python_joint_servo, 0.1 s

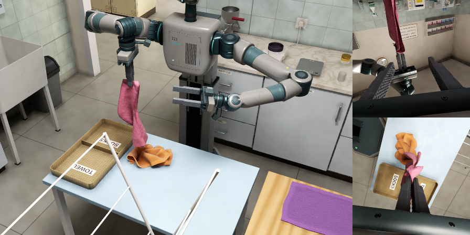R joints 114 14 -89 75 -68 103 -37, 630 -27 1284, 0 0 -100, 98 20 0, 5. L joints 78 71 -85 121 -145 -20 -130, 594 174 1259, 43 -89 16, 90 43 -3, 81. Torso joints 768. Base. Camera 1766 738 2092, -73 -35 -59, -43 90 0
right.servo_j([1.998, 0.245, -1.546, 1.315, -1.194, 1.791, -0.654])
right.gripper.move(0.005)
left.servo_j([1.356, 1.241, -1.492, 2.104, -2.532, -0.346, -2.264])
left.gripper.move(0.081)
torso.move(0.768)
base.move(0.000, 0.000, 0.000)

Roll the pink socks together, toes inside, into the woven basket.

right.servo_j([1.998, 0.249, -1.545, 1.319, -1.193, 1.791, -0.655])
right.gripper.move(0.000)
left.servo_j([1.356, 1.239, -1.491, 2.107, -2.531, -0.343, -2.266])
